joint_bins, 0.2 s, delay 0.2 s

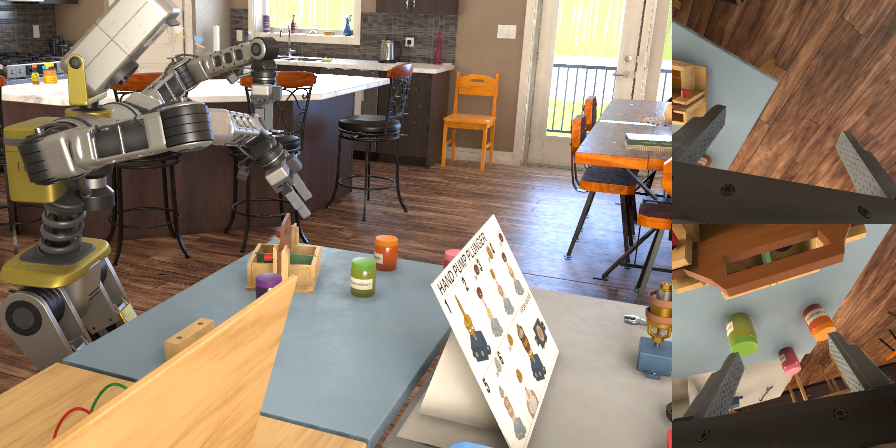R joints 106 10 -103 95 -110 64 -90, 509 68 190, 55 22 -81, -11 98 19, 84. L joints -18 108 41 105 113 -105 28, 350 390 305, 0 0 -100, 0 100 0, 110. Torso joints 400. Base. Camera 744 -1573 629, -9 95 -28, 99 11 2

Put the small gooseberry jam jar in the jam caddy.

121 123 130 86 146 127 77 195 128 128 128 128 128 128 128 255 128 128 128 128
